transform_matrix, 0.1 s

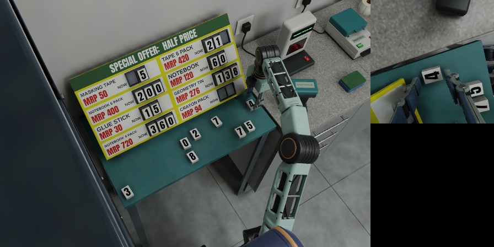R 595 -220 52, 0 0 -100, -99 -12 0, 50. Base. Camera -84 331 1334, 45 -17 -87, -33 -94 2
matrix: 0.124 -0.992 0.001 0.595 -0.992 -0.124 0.004 -0.220 -0.004 -0.002 -1.000 0.052; gripper: 0.050
base: 0.000 0.000 0.000

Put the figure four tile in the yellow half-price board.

matrix: 0.124 -0.992 0.002 0.595 -0.992 -0.124 0.004 -0.220 -0.004 -0.002 -1.000 0.045
